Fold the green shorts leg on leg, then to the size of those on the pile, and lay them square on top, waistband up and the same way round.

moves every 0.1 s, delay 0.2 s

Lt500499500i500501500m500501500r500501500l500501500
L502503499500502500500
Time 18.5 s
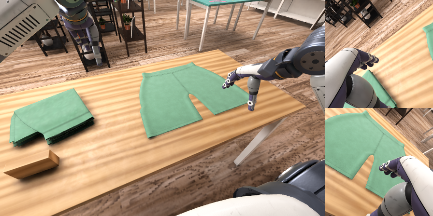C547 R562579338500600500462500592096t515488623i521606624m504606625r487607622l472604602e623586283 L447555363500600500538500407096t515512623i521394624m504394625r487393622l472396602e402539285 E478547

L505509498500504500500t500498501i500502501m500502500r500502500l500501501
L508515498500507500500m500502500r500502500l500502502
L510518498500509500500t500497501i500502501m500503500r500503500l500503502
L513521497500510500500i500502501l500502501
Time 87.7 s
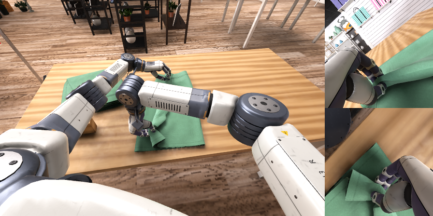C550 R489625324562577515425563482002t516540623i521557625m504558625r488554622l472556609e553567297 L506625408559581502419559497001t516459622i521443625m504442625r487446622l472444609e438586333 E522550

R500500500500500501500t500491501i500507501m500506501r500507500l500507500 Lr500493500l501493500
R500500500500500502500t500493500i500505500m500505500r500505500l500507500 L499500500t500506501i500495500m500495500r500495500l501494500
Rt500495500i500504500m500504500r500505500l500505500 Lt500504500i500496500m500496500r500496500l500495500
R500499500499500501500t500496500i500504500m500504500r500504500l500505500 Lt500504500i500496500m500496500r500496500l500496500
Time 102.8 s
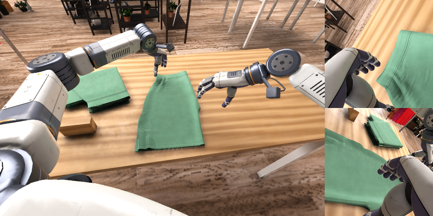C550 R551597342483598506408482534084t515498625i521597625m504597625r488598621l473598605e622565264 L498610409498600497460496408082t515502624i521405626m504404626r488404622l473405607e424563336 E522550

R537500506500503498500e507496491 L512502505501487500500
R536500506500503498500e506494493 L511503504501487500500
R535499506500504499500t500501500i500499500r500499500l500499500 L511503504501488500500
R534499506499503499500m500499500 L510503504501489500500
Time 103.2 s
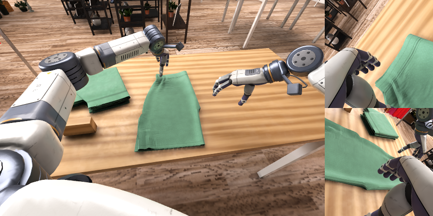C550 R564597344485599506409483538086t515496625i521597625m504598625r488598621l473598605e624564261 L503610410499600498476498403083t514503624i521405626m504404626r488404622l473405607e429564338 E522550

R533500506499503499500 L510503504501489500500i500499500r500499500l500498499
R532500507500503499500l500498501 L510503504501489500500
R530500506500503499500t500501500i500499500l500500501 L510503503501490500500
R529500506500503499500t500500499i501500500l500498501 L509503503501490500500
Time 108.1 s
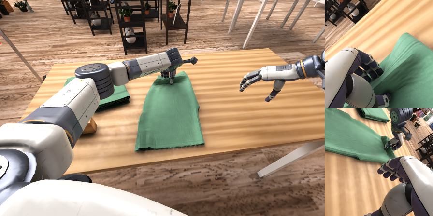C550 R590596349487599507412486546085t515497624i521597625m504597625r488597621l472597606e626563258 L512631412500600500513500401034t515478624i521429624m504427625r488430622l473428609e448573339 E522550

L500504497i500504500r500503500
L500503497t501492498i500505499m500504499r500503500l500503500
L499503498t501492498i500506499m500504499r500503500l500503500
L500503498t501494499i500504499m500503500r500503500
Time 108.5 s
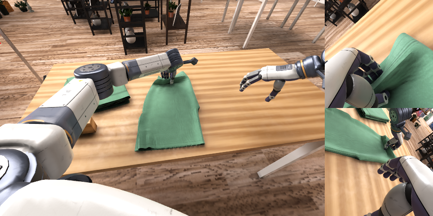C550 R590596349487599507412486546085t515497624i521597625m504597625r488597621l472597606e626563258 L512631411500600500513500401025t515473623i521433625m504431625r488434622l473432609e447573339 E522550

Lt500497500i500502500l500502500
Lt500500501i500500501r500502500
Lt500501501m500501500r500502499l500502500
Lt500502501r500503499l500502500
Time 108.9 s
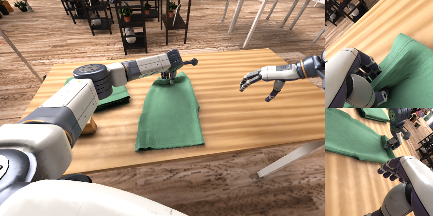C550 R590596349487599507412486546085t515497624i521597625m504597625r488597621l472597606e626563258 L512631410500600501513500401019t515469623i521436625m504434625r488437622l473436609e446573338 E522550

hold
L499503499t500502501i500499500r499500500l500499500
L500503498t500503501m500499500r500499500
L500503497t500497500i500503500m500501500r500501500l500501500
L500504496t501492499i500506499m500502500
L500503496t501489497i500508498m500504499r500502500
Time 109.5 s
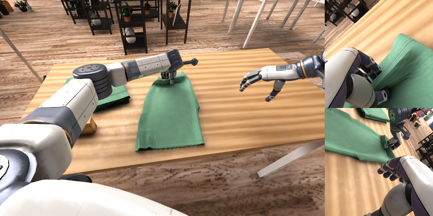C550 R590597349487599507412486546085t515497624i521597625m504597625r488597621l472597606e626563258 L512631410500600501513501401019t515469623i521436625m504434625r488438622l472436609e446573338 E522550

L500503497t501490497i500507498m500504499r500503500l500502500
L500503498l500502500
hold
Li500504499m500502500r500502500l500501500
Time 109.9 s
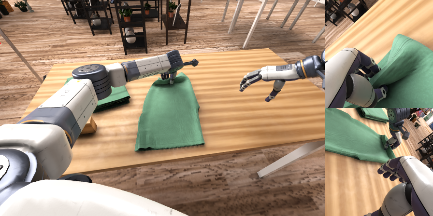C550 R590597349487599507412486546085t515497624i521597625m504597625r488597621l472597606e626563258 L512631409500600501513501401009t516463622i521441624m504438624r488440622l472439609e445573338 E522550

hold
Lt501493499i500505499l500501500
Lr500502500
Lt501492498m500503499l500502500
Li500506498m500504499r500503499l500502500
Lt501492497
hold
Lr500502500l500501500
hold
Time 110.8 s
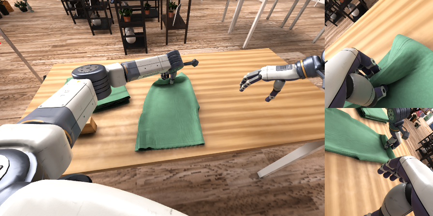C550 R590597349487599507412486546085t515497624i521597625m504597625r488597621l472597606e626563258 L512631409500600501513501401006t516462623i521442624m504440625r487443622l472443609e445573338 E522550

hold
L500500499500500500500
L500498500
L500494500
L500491500501500500500
L500488501e498491502
L500487501501500500500
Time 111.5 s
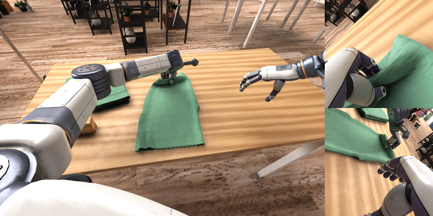C550 R590597349487599507412486546085t515497624i521597625m504597625r488597621l472597606e626563258 L512630408500600501513501401006t516462622i521442624m504441624r487444622l472443609e445573338 E522550

L499487501501500500500
L499487501i499506499
L500485501501500500500
L501485501501500500500t500491497i499506498r500501500
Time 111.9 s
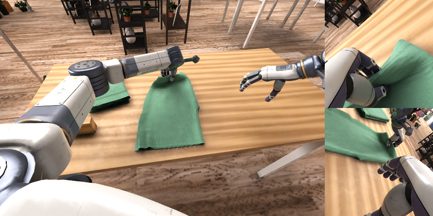C550 R590597349487599507412486546085t515497624i521597625m504597625r488597621l472597606e626563258 L512625408500600502513502401005t516462622i521442624m504441624r487444622l472443609e444570339 E522550

L500487500501500501500i500507498m500503500r500502500l500501500
L500487501501500501500
L500488501501500500500t501490497
L500489501501500500500l500501500
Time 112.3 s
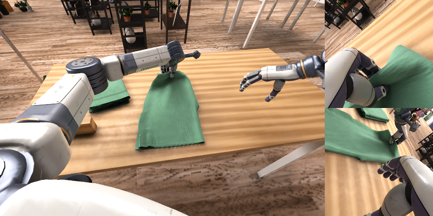C550 R590597349487599507412486546085t515497624i521597625m504597625r488597621l472597606e626563258 L512619409500600504513504401005t516462623i521443625m504441624r487445622l472443609e443568339 E522550

L500492500501500500500i499507498r500502499
L500493500t500489497m501503499
L500496500
Lt500488496i500508497l500501500
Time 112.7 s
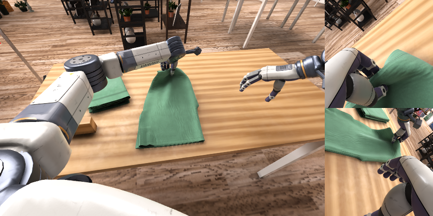C550 R590597349487599507412486546085t515497624i521597625m504597625r488597621l472597606e626563258 L512615409499600505513505401005t516463623i521443625m504442625r487446622l472445609e443566340 E522550

Lm500503499r500502500
hold
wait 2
L500497501
L500493501501500500500
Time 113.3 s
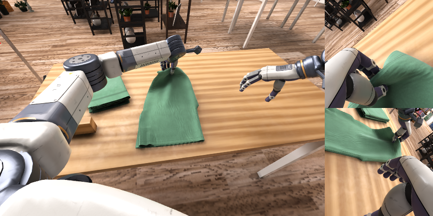C550 R590597349487599507412486546085t515497624i521597625m504597625r488597621l472597606e626563258 L512614409500600505513505401004t516463623i521444625m504443625r487448622l472446609e443566340 E522550

L500490501
L499489500501500500500
L499488501501500500500
L499487501
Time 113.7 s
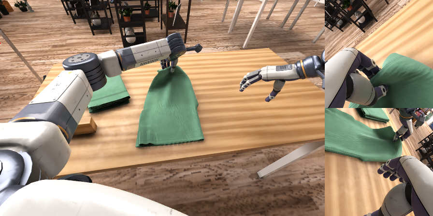C550 R590597349487599507412486546085t515497624i521597625m504597625r488597621l472597606e626563258 L512611409500600506513506401004t516463623i521444625m504443625r487448622l472446609e442565340 E522550

L500485501502500501500
L500484501
L500483501502500500500e498489501
L499483501
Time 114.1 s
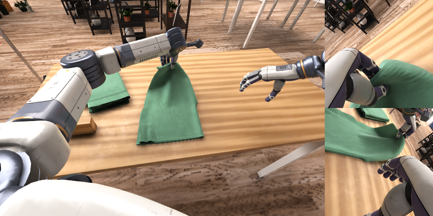C550 R590597349487599507412486546085t515497624i521597625m504597625r488597621l472597606e626563258 L512606410499600508513508401004t516463623i521444625m504443625r487448622l472446609e442563340 E522550

L499484501501500500500
L500484501501500500500
L500484502502500500500
L500484502
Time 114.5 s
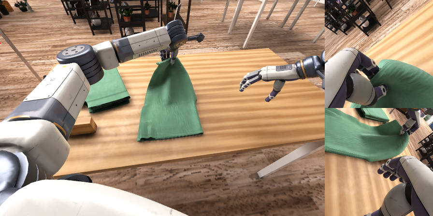C550 R590597349487599507412486546085t515497624i521597625m504597625r488597621l472597606e626563258 L511599410499600510513510401004t516463623i521444625m504443625r487448622l472446609e442560340 E522550

L499484501502500501500
L500485500
L500487500
L500489501501500500500
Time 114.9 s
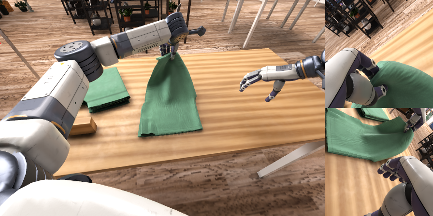C550 R590597349487599507412486546085t515497624i521597625m504597625r488597621l472597606e626563258 L511593411498599512513513402004t516463623i521444625m504443625r487448622l472446609e442557340 E522550

L500490501
L499492501501500500500
L500495500
L500498500t500488496
